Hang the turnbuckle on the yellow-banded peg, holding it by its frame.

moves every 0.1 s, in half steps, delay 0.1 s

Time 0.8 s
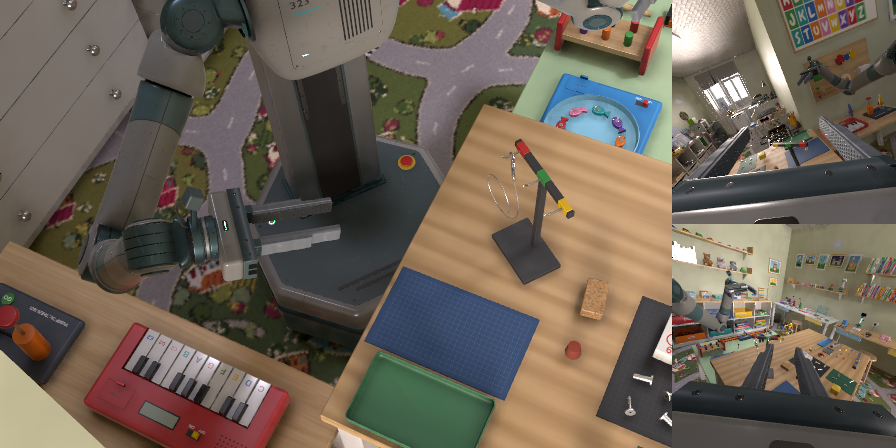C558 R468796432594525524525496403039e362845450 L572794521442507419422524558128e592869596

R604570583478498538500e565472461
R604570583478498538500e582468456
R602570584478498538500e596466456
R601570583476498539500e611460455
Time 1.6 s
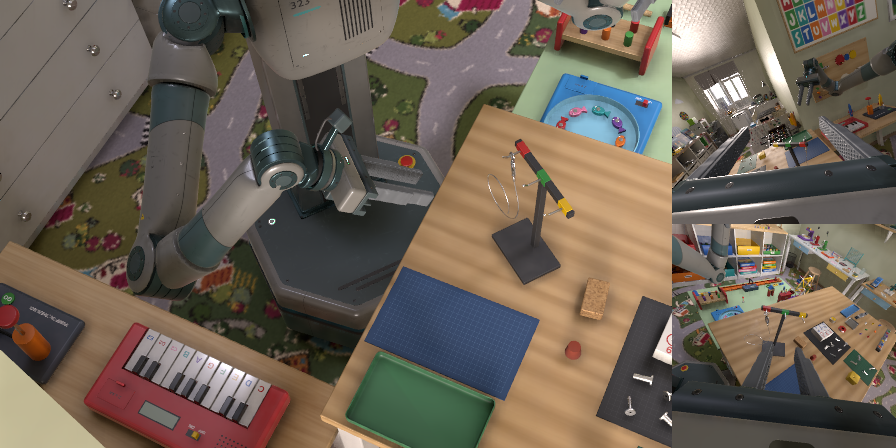C558 R501818457574565515532486406039e388835437 L572794522442507419422524558128e592869596

R573558561473498544500
R563552553473498544500
R562552552476498539500
R568556554484500529500
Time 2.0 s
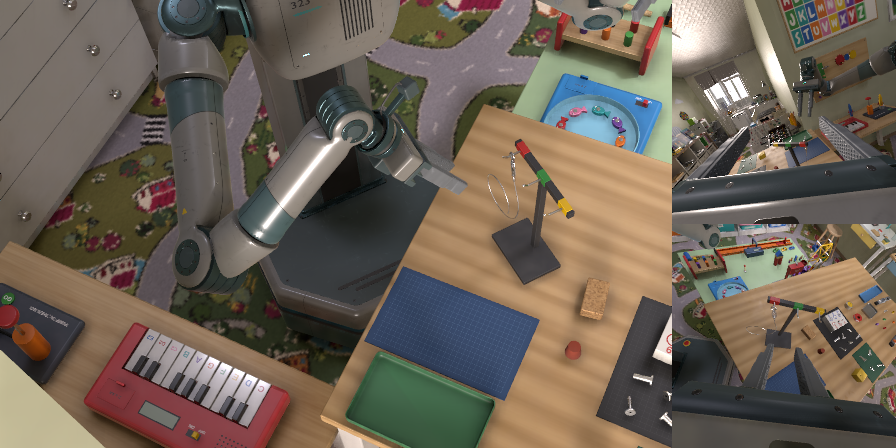C558 R513828466557582506537482409039e411825433 L572794522442507419422524558128e592869596

R575562557488500521500
R575566557490500514500e598490523
R563560546491500511500e573478516
R546550533493498510500
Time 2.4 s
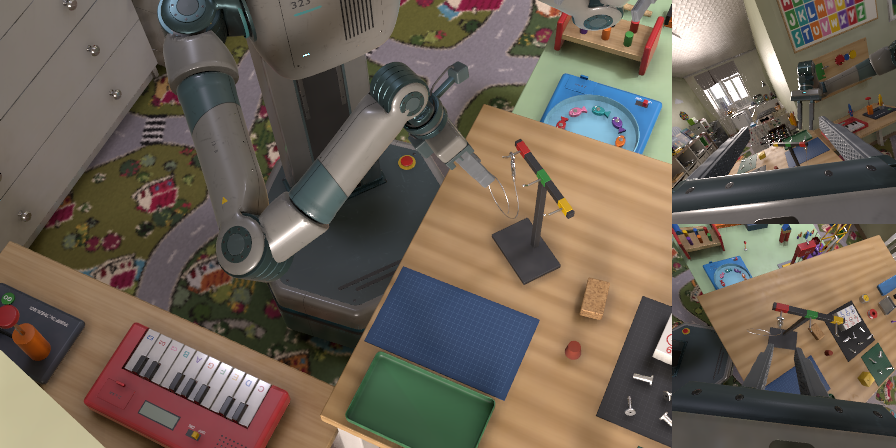C558 R525837474546589501539480410039e430821436 L572794522442507419422524558128e592869596

R527534520
R513518511498500504500
hold
hold
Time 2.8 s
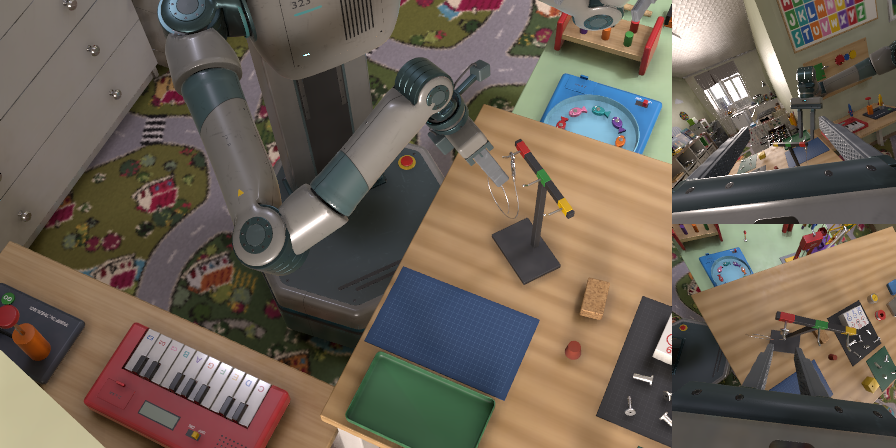C558 R530843477542591498541480411039e437818437 L572794522442507419422524558128e593869596

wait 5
R496498501
R494496502
hold
hold
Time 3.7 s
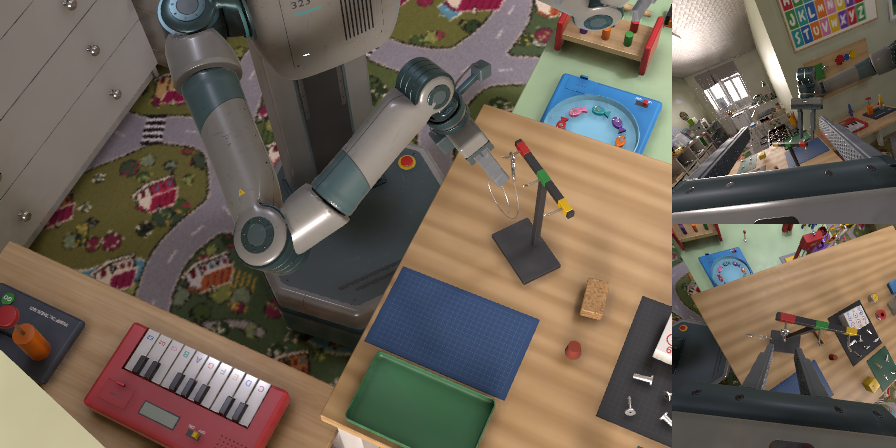C558 R530843478542591498540480411039e437818437 L572794522442507419422524558128e593869596

hold
R498500501
R505506504
R513516505
R521524509498498501500
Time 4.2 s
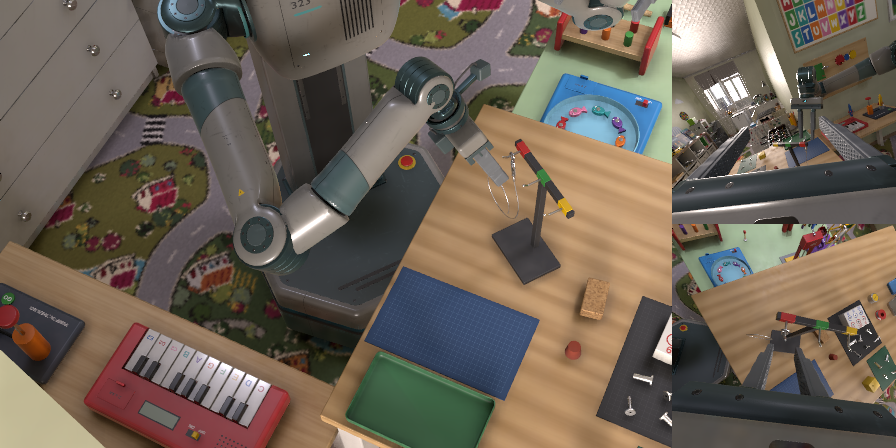C558 R530843478542591498540480411039e437818437 L572794522442507419422524558128e593869596

R528528512
R528526512
R525522511
R520516510
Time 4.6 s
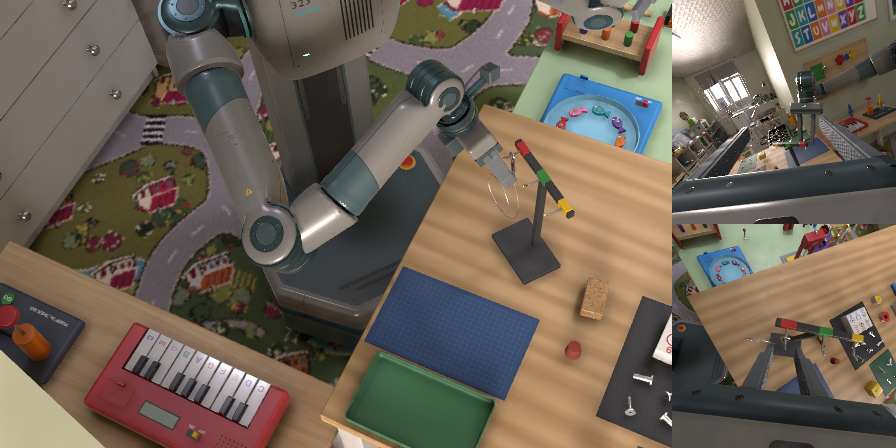C558 R534847479541591498541480411039e441820439 L572794522442507419422524558128e593869596

R517512510
hold
hold
hold
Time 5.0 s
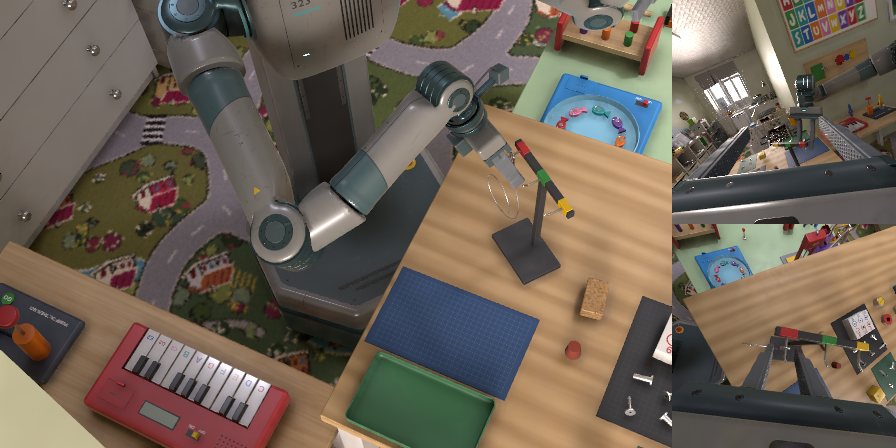C558 R537850480541591498541479411039e443821440 L572794522442507419422524558128e593869596

hold
hold
R498498501499500498461
hold
hold
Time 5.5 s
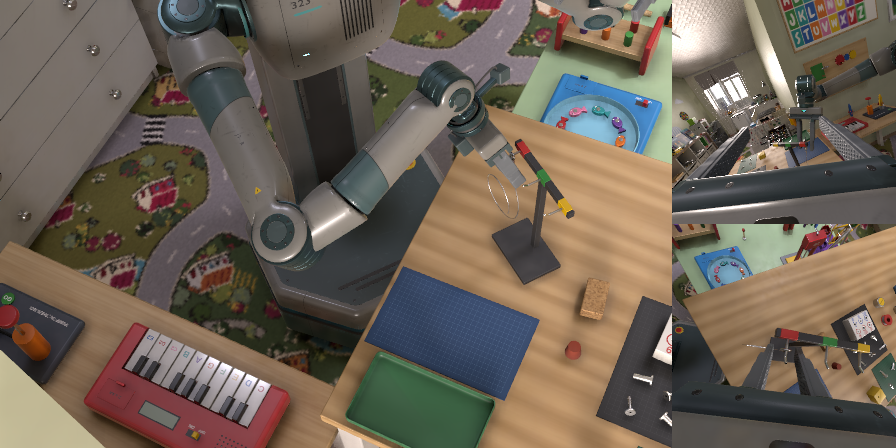C558 R538850481542591498541479411030e443822441 L572794522442507419422524558128e593869596

hold
hold
hold
hold
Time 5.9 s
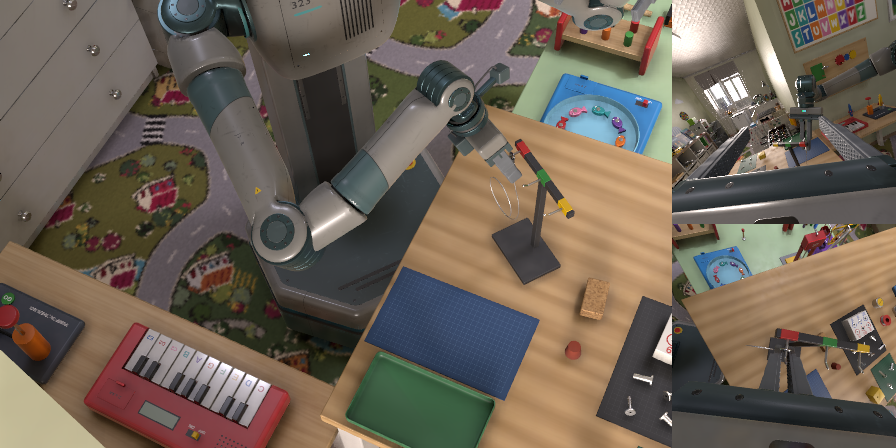C558 R538850481542591498541479411011e443822440 L572794522442507419422524558128e593869596

hold
hold
hold
hold
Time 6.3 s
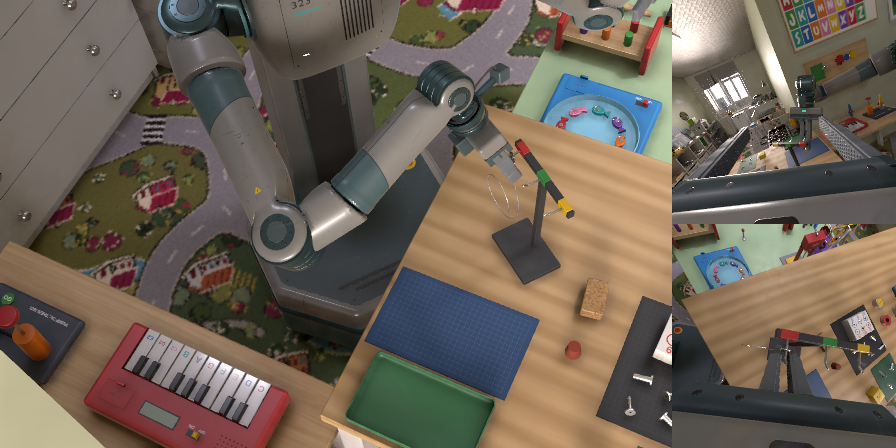C558 R538850481542591498541479411011e443822440 L572794522442507419422524558128e593869596

hold
hold
hold
hold
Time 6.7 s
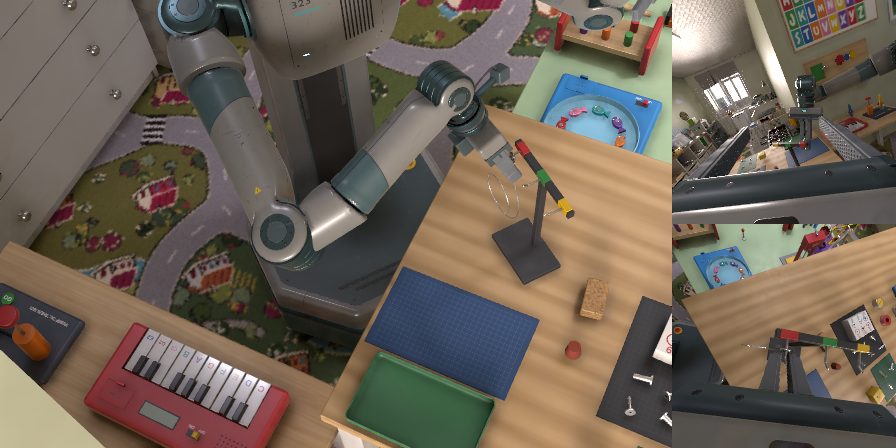C558 R538850481542591498541479411011e443822440 L572794522442507419422524558128e593869596

hold
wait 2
R493496500
R489494498
R484494494
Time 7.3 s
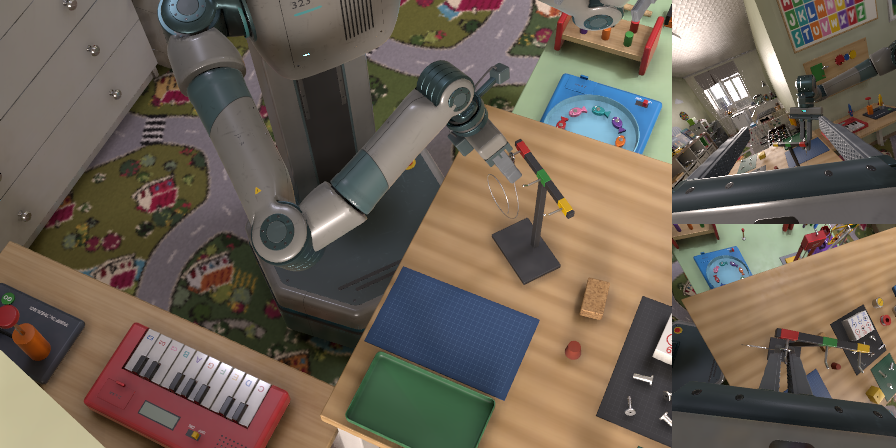C558 R538850481542591498541479411011e443822440 L572794522442507419422524558128e593869596

R481494494
R481492494
R481488494
R481484494
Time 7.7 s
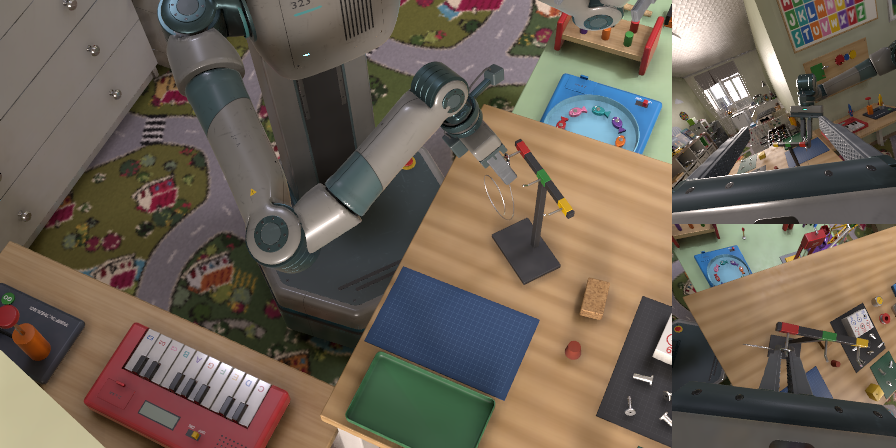C558 R535849480542591498541479411011e441821440 L572794522442507419422524558128e593869596

R480482492
R479480491
R480480485
R488484469
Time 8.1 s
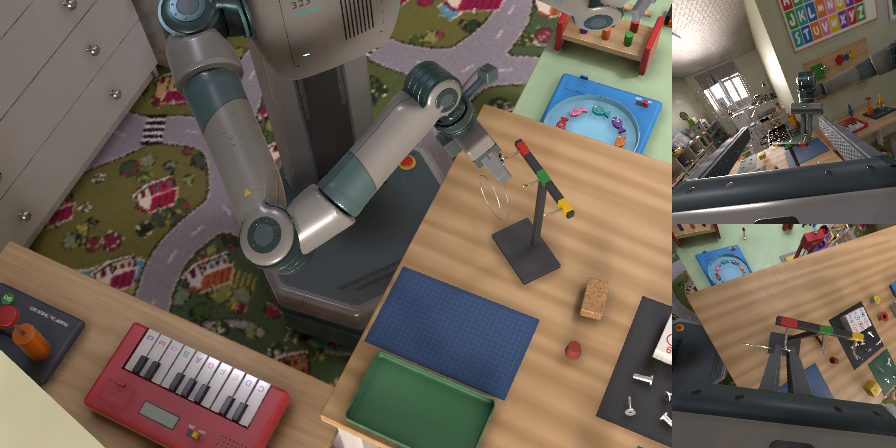C558 R533847478542591498541479411011e439820438 L572794522442507419422524558128e593869596

R498490450
R516496427
R529498410
R541498399
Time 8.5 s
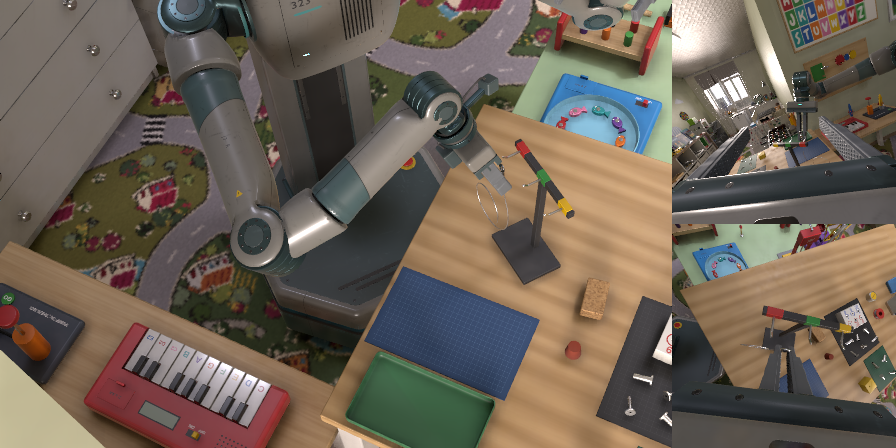C558 R533846470542591498541479411011e436819437 L572794522442507419422524558128e593869596

R546496396
R546498406
R543500423
R541502444
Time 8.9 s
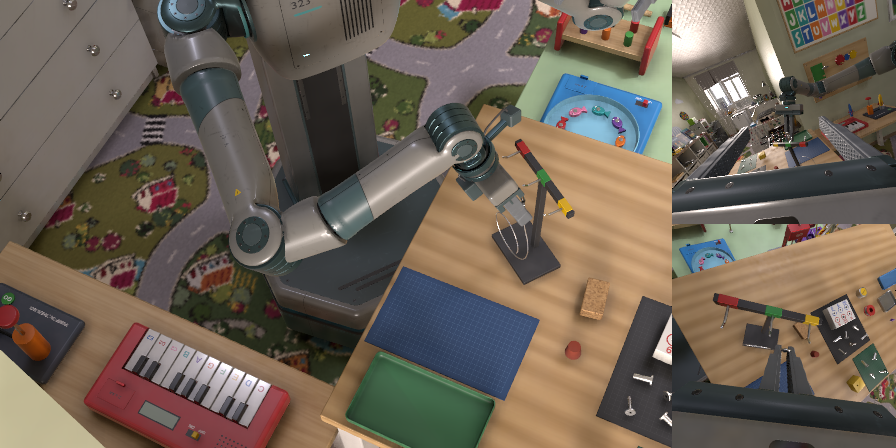C558 R540846455541591498541480411011e436817437 L572794522442507419422524558128e592869596

R536504462
R524502478
R512500489
hold
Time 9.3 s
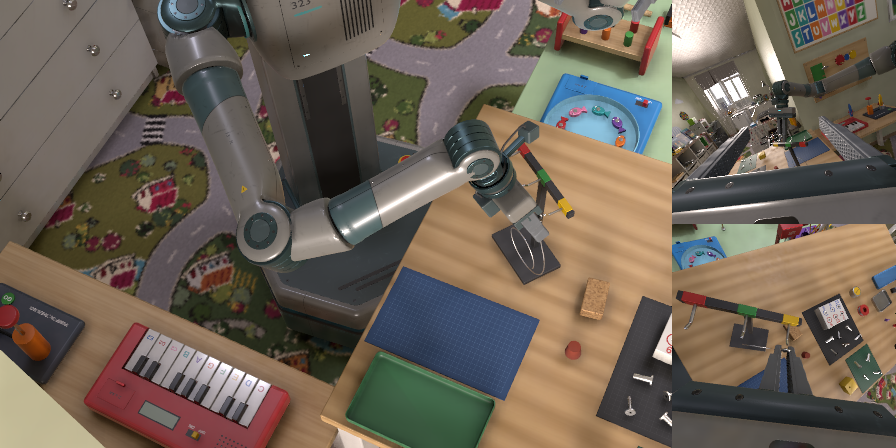C558 R545847449542591498541479411011e439816437 L572794522442507419422524558128e593869596

hold
hold
hold
hold
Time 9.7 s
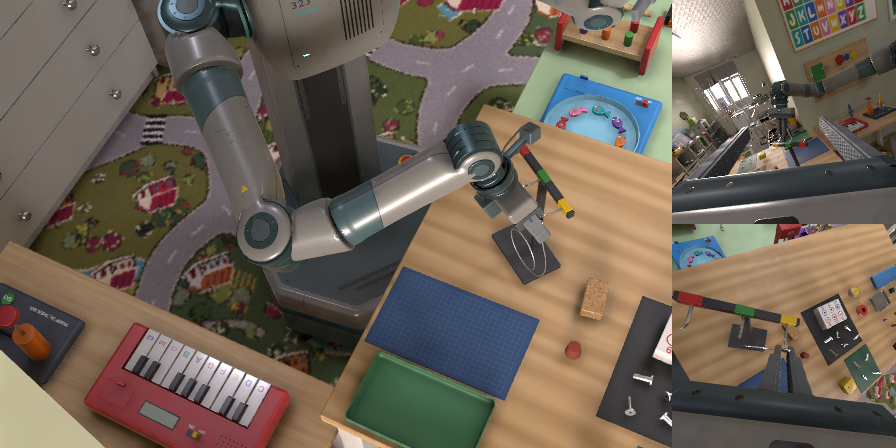C558 R546847448542591498541479411011e439816438 L572794522442507419422524558128e593869596

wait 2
R501502504
R506506505
R510508507
R511510509
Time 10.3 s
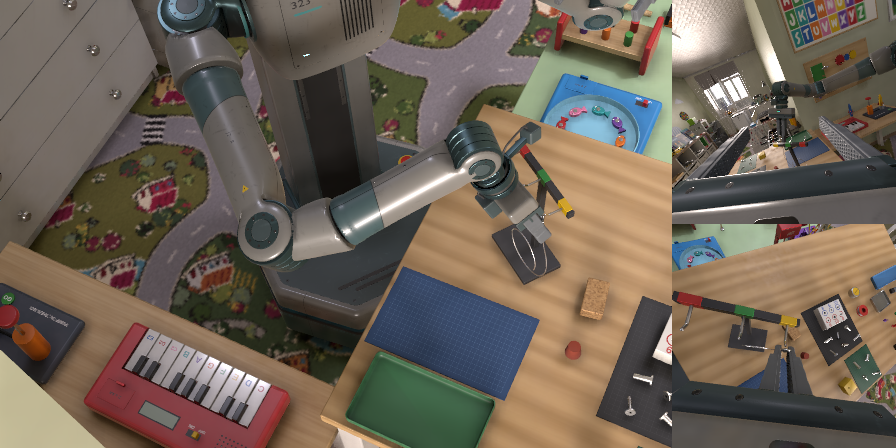C558 R546847448542591498541479411011e439816438 L572794522442507419422524558128e593869596

R510510507
R510510507
R512508506
R514504510
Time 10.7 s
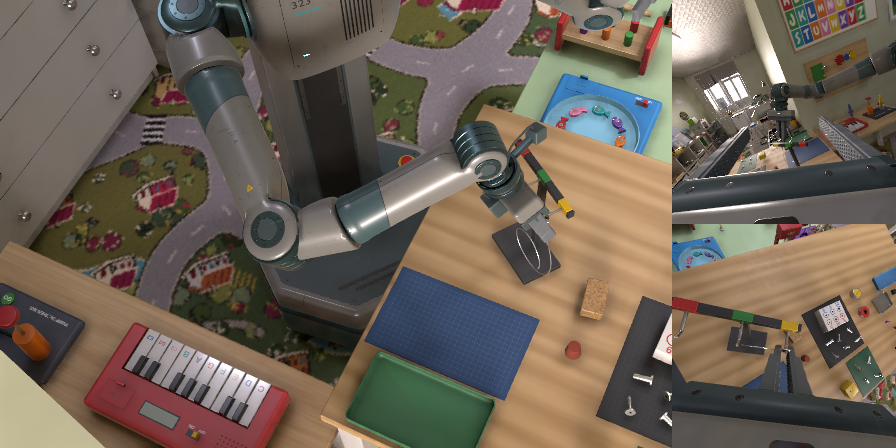C558 R548849449542591498541479411011e441817439 L572794522442507419422524558128e592869596

R514504510
R511502509
R507502507
hold
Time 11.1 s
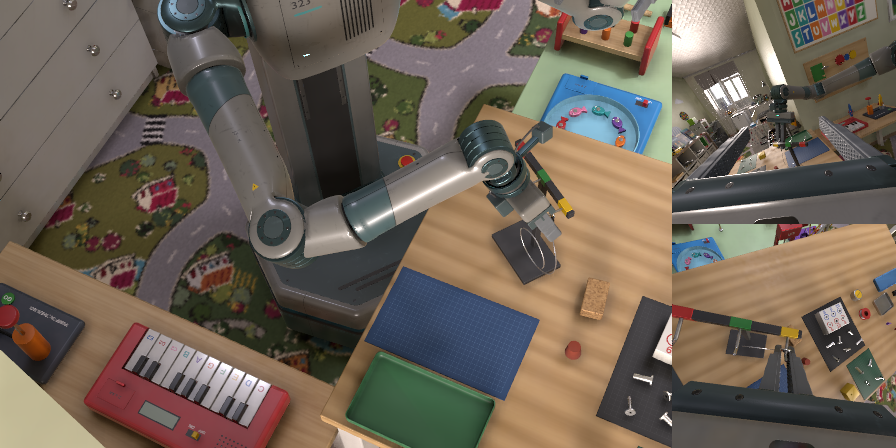C558 R551850450542591498541479411011e444817440 L572794522442507419422524558128e593869596

hold
hold
hold
R497498500500500500528
hold
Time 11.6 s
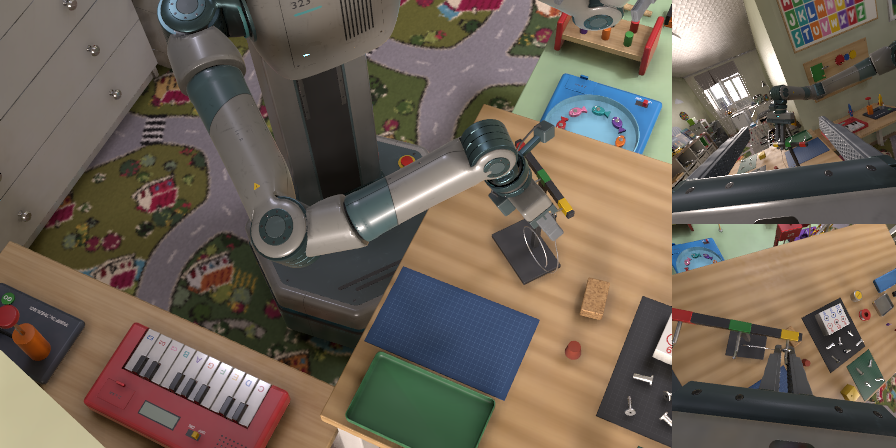C558 R552850451542591498541479411011e444817440 L572794522442507419422524558128e593869596

hold
R497498502
R496496501
R487492499
R477486495
